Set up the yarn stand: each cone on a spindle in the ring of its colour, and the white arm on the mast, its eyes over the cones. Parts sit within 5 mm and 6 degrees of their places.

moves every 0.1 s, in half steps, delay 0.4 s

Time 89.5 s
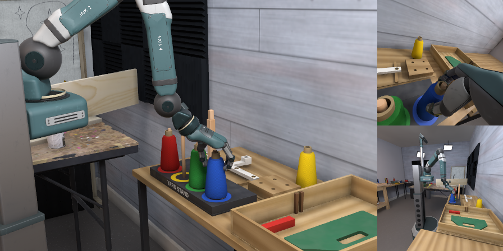C515 R516618587510595530594500467047t516513625i524575626m506577626e466482577

R500488500t500501500
R499474502m500499500
R499452502
R503436502497498500500
R524442511494490501500
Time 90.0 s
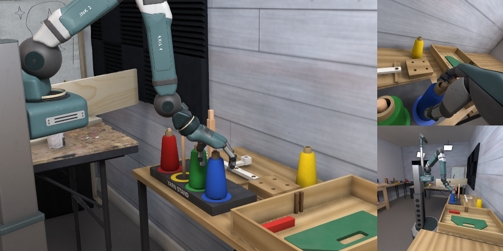C515 R516618587510595530594500467068t515505625i524587626m507588626e466482577

R550456523490484503500
R582474537488478503500
R608486546487476500500
R619498552489478502500
R620506550489480502500
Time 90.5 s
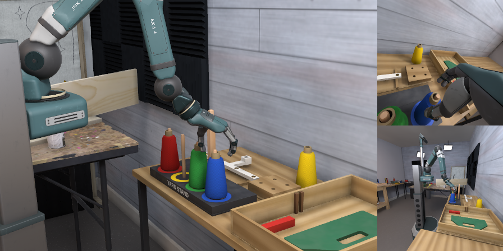C515 R518605588509595529595500470067t515506625i524587626m506587626e457473577

R622512551490480500500
R623516550491482498500
R621520548491482498500
R618522549491482498500
R615524546491484498500
